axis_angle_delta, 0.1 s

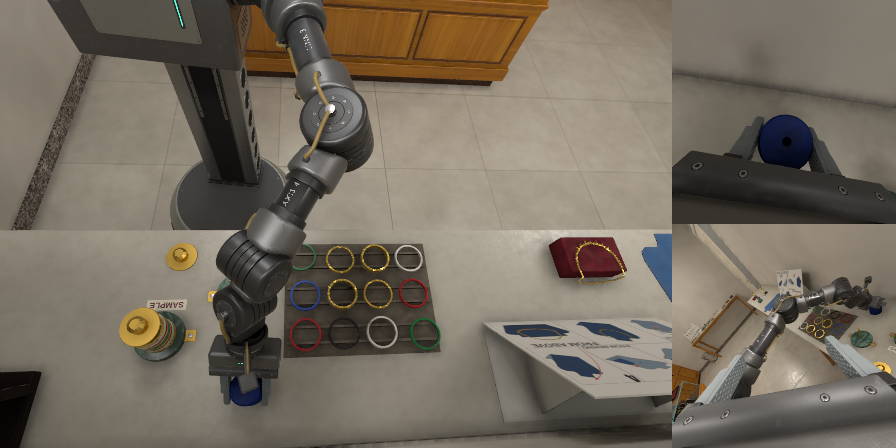R 329 64 515, 22 88 -42, 83 -39 -39, 110. L 787 283 55, 61 1 -79, 1 -100 0, 55. Base. Camera 790 378 765, -45 6 -89, -5 99 9

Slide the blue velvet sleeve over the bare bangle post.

right position: 0.0 0.0 0.0
left position: 0.0 0.0 0.0; gripper: 4.5
base: 0.0 0.0 0.0
